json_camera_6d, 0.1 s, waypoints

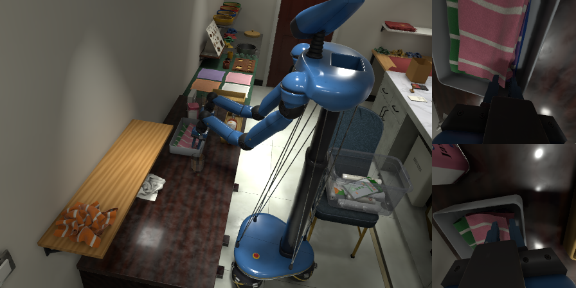R -87 -133 2264, -28 76 58, 94 33 3, 24. L -127 12 2052, -28 77 58, 95 32 3, 24. Base. Camera 1247, 7 -82 -57
{"right": {"position": [-0.087, -0.133, 2.264], "rotation": [0.164, -0.560, 0.812, 0.945, 0.326, 0.034], "gripper": 0.024}, "left": {"position": [-0.127, 0.012, 2.052], "rotation": [0.158, -0.556, 0.816, 0.947, 0.319, 0.033], "gripper": 0.024}, "base": [0.000, 0.000, 0.000]}

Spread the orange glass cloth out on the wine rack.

{"right": {"position": [-0.082, -0.159, 2.246], "rotation": [0.157, -0.551, 0.819, 0.946, 0.322, 0.035], "gripper": 0.024}, "left": {"position": [-0.122, -0.014, 2.034], "rotation": [0.161, -0.555, 0.816, 0.946, 0.321, 0.032], "gripper": 0.025}, "base": [0.000, 0.000, 0.000]}
